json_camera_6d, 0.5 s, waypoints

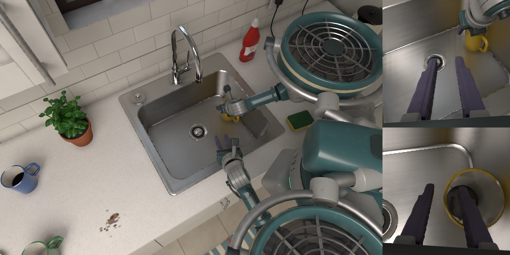R 147 -97 1255, -16 -8 98, 96 -24 14, 35. L 114 42 1007, -13 -48 86, 99 -13 8, 26. Camera 1141, 0 -47 -88
{"right": {"position": [0.147, -0.097, 1.255], "rotation": [-0.226, -0.967, -0.119, 0.960, -0.241, 0.139], "gripper": 0.035}, "left": {"position": [0.114, 0.042, 1.007], "rotation": [-0.074, -0.865, -0.496, 0.988, -0.130, 0.079], "gripper": 0.026}}

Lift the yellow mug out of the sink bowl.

{"right": {"position": [0.148, -0.097, 1.255], "rotation": [-0.238, -0.964, -0.117, 0.958, -0.253, 0.138], "gripper": 0.000}, "left": {"position": [0.114, 0.042, 1.007], "rotation": [-0.074, -0.865, -0.496, 0.988, -0.130, 0.080], "gripper": 0.026}}
